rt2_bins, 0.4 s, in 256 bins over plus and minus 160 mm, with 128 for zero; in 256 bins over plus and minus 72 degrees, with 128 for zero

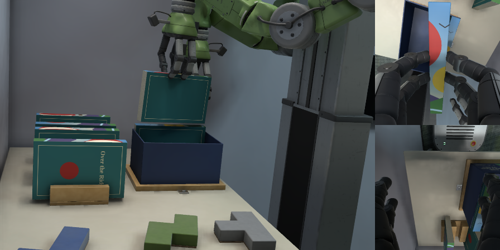R 199 -190 206, 0 0 -100, -3 100 0, 126, tips 18 -74 147, 18 74 147, -18 74 147, -18 -74 147. L 305 -31 269, 5 -1 -100, 25 -97 2, 17, tips 19 17 145, 18 -17 146, -18 -17 145, -18 17 145. Camera 617 1116 372, -29 -94 -19, -96 28 9

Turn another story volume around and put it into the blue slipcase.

0 128 128 128 128 128 128 0 128 128 128 128 128 128 128 128 128 128 128 128 119 130 127 129 127 107 250 128 128 128 128 128 128 128 128 128 128 128 128
